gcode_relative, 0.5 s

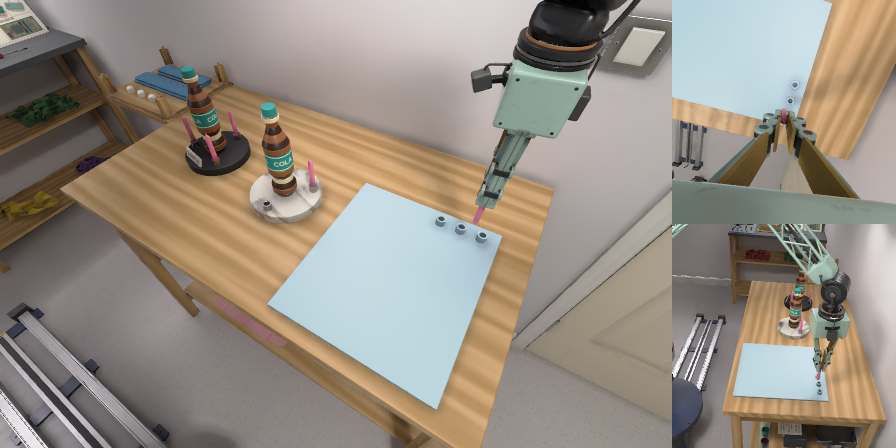R 861 -295 148, 1 0 -100, 99 13 1, 10. Camera 365 -294 567, 53 36 -76, 53 -85 -3

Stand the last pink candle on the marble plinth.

G91 G1 X-54.3 Y98.7 Z14.9 A0.1 B-0.2 C14.4 S1.0
